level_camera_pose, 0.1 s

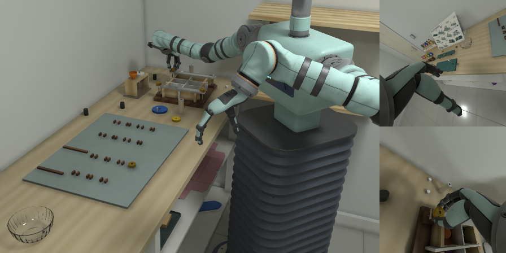R -75 739 1983, -2 100 -3, 72 4 69, 19, tips 11 23 104, 20 55 104, 4 54 105. L 74 467 824, 0 100 0, 91 0 42, 81, tips 13 10 103, 18 -89 104, 3 -90 105. Base. Camera 828, 1 48 88, 100 -2 0
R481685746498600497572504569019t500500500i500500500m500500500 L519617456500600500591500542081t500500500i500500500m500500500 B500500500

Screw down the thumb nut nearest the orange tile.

R481684746498600496560505580006m500500499 L518617456
